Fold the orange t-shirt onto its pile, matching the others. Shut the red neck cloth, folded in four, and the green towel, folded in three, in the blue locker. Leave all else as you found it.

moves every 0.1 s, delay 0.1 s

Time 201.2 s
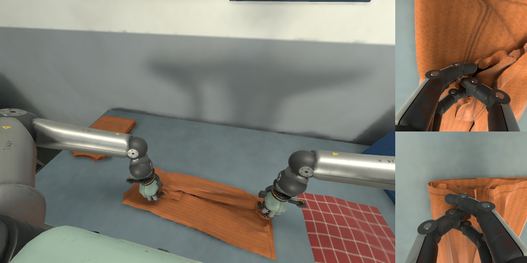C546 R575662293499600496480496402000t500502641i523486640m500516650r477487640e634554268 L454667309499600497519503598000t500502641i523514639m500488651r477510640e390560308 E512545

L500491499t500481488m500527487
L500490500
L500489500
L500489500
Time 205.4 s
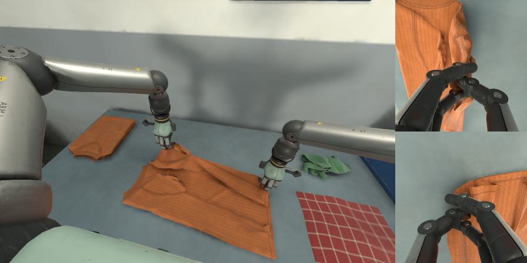C546 R583659319497599485473484405000t500502641i523486640m500516650r477488640e625551279 L467630355498599489527511596000t500501640i523514639m500487651r477510640e414530320 E512545

R503504507498500500500 L505502518499500500500
R503504506498500500500 L505503517r500502499
R503503505498500500500 L505503515
R502502504498500501500 L504503512500500500500
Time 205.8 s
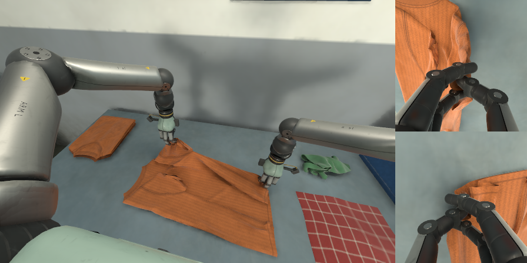C546 R584661322496598481473480406000t500502641i523486640m500516650r477488640e622552282 L470632363498599488527512595000t500501640i523514639m500487651r477510641e421532323 E512545

R501502503 L502502508
L502501504500500500500
L501500502
R500499499
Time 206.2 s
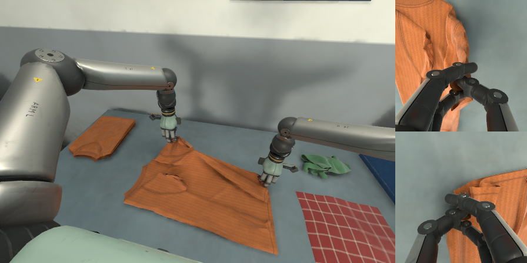C546 R584661323496598480473480406000t500502641i523486640m500516650r477488640e621553283 L470633365497599487527513595000t500501640i523514639m500487651r477510641e424533324 E512545

hold
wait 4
L498498496
R499499497501501499500 L497498492
R499499496502501499500 L497498488502500500500
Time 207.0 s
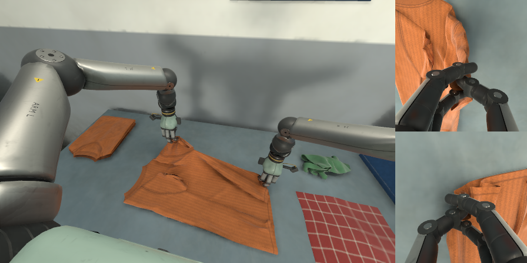C546 R584661323496598480473480406000t500502641i523486640m500516650r477488640e621553283 L470633365497599487527513595000t500501640i523514639m500487651r477510641e423533324 E512545

R499498496504500499500 L496499485503500500500
R499498495504500499500 L495499482503500499500
R499498495504500499500 L494499480503500499500e483497493
R499499495505500499500 L493498480503500499500
